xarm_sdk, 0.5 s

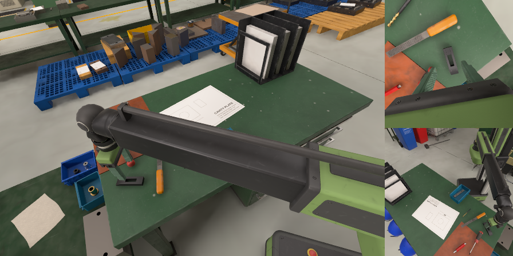R 134 892 105, 1 1 -100, -98 -22 -1, 66. Camera -117 510 678, 63 26 -73, 29 -95 -8
arm.set_servo_cartesian([133.9, 892.5, 104.6, -179.5, 0.6, -77.2])
arm.set_gripper_position(508)

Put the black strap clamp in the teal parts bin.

arm.set_servo_cartesian([126.9, 905.0, 104.3, -179.0, 2.6, -75.2])
